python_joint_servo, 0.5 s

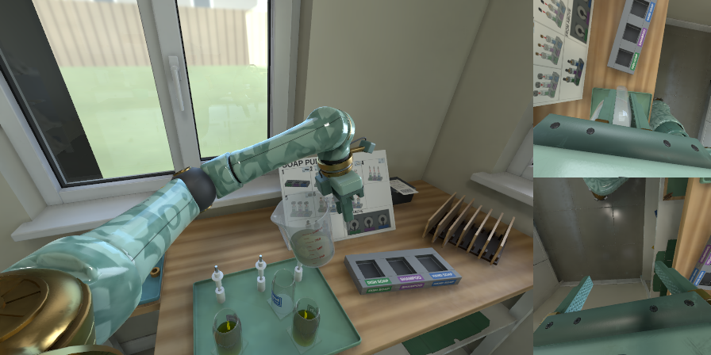R joints 117 40 -106 96 -109 102 -137, 521 -207 218, 0 0 -100, 35 94 0, 110. L joints 85 41 -56 93 117 -119 51, 581 213 251, 24 -20 -95, -58 -81 2, 22. Torso joints 284. Base. Head 43 28. Camera 155 62 566, 64 60 -48, 68 -73 0
right.servo_j([2.034, 0.704, -1.842, 1.684, -1.906, 1.772, -2.398])
right.gripper.move(0.110)
left.servo_j([1.483, 0.712, -0.975, 1.626, 2.045, -2.072, 0.884])
left.gripper.move(0.022)
torso.move(0.284)
base.move(0.000, 0.000, 0.000)
head.move(0.754, 0.495)

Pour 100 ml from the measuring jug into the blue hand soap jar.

right.servo_j([2.034, 0.704, -1.842, 1.685, -1.906, 1.771, -2.396])
left.servo_j([1.363, 0.634, -0.882, 1.814, 1.825, -1.857, 0.783])
left.gripper.move(0.000)
